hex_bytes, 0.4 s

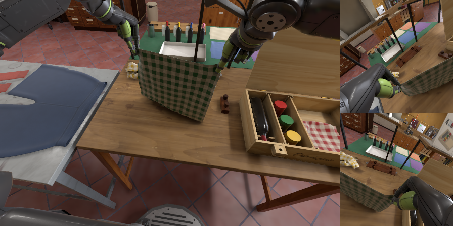R 150 250 379, -19 98 6, 41 2 91, 0, tips 20 42 125, 19 51 126, 7 45 63, -10 43 56, -22 42 51. L -118 250 492, 15 99 -8, -38 -2 -92, 0, tips 14 -40 125, 17 -52 126, 7 -45 63, -10 -43 56, -22 -42 51. Base. Head 8 50. Camera 530, 0 77 64, 100 0 0

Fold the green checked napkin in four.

7C5683945858805810FFF8008008008008008008008008008008008008008008007C69729467AA8037F9FFF800800800800800800800800800800800800800800800800800800800800
